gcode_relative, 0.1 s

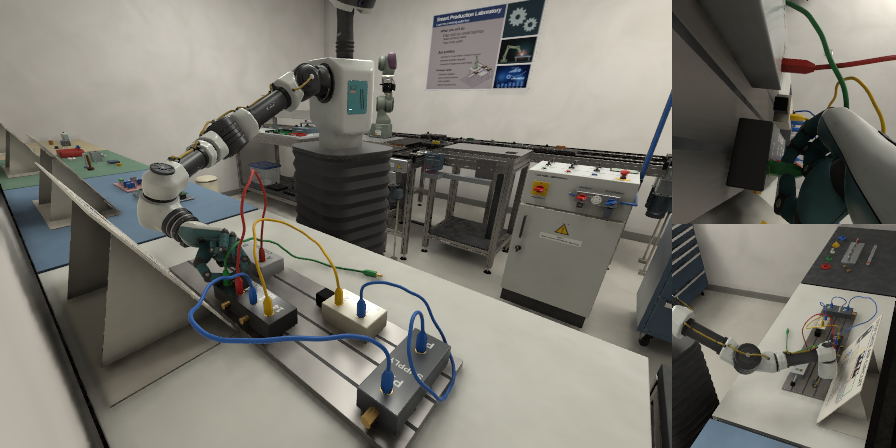R 466 -613 57, 81 -14 -57, 27 95 15, 0, tips 13 37 106, 18 58 108, 7 46 62, -10 43 55, -22 42 50. Base. Camera 1001 -724 385, -77 52 -38, 56 83 0

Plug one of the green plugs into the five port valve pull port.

G91 G1 X0.0 Y0.0 Z0.0 A0.0 B0.0 C0.0 S0.0
M100 (thumb) -0.9 -4.0 2.9
M100 (index) -0.9 3.9 3.0
M100 (ring) 0.1 0.7 -1.2
M100 (little) -0.5 1.1 -1.3
